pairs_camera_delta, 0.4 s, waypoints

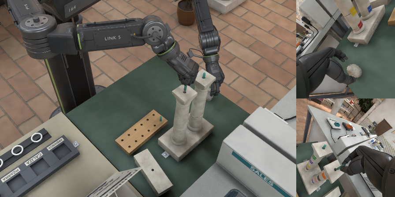R 113 -49 954, 3 65 76, 93 27 -26, 0, tips 13 32 104, 14 47 106, 5 38 53, -9 36 47, -18 35 43. L 256 -44 1330, 0 64 77, -32 -73 60, 56, tips 13 -5 105, 20 -73 106, 6 -74 105, -8 -34 55, -18 -33 50. Base. Camera 1067, 0 -63 -77

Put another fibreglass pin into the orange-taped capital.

R: position x=-1 y=+2 z=+5 rotation rx=+0.5 ry=+1.3 rz=-1.1 thumb thumb_x=+2 thumb_y=+9 thumb_z=-3 index index_x=+1 index_y=-10 index_z=-4 middle middle_x=+0 middle_y=+0 middle_z=+0 ring ring_x=+0 ring_y=+0 ring_z=+0 little little_x=+0 little_y=+0 little_z=+0 | L: position x=+0 y=+0 z=+0 grip=+1 thumb thumb_x=+0 thumb_y=+0 thumb_z=+0 index index_x=+0 index_y=+0 index_z=+0 middle middle_x=+0 middle_y=+0 middle_z=+0 ring ring_x=+0 ring_y=+0 ring_z=-1 little little_x=+0 little_y=+0 little_z=+0 | base forward=+0 left=+0 turn_left=+0.0
